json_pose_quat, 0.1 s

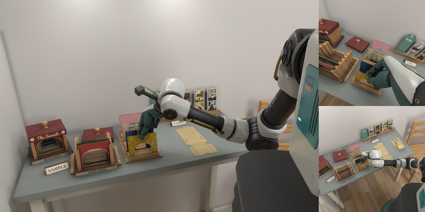R 454 -384 94, 29 26 -92, 47 -88 -10, 0, tips 15 39 125, 24 53 127, 6 53 126, -10 41 66, -21 39 60. Base. Camera 235 369 526, 18 -91 -38, -98 -19 -2
{"arm": {"position": [0.454, -0.384, 0.094], "rotation": [0.095, -0.953, -0.231, -0.173], "gripper": 0.000, "thumb": [0.015, 0.039, 0.125], "index": [0.024, 0.053, 0.127], "middle": [0.006, 0.053, 0.126], "ring": [-0.010, 0.041, 0.066], "little": [-0.021, 0.039, 0.060]}, "base": [0.000, 0.000, 0.000]}

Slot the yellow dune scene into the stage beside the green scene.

{"arm": {"thumb": [0.016, 0.049, 0.121], "index": [0.023, 0.048, 0.124], "middle": [0.006, 0.049, 0.123], "ring": [-0.010, 0.041, 0.064], "little": [-0.021, 0.039, 0.058]}}
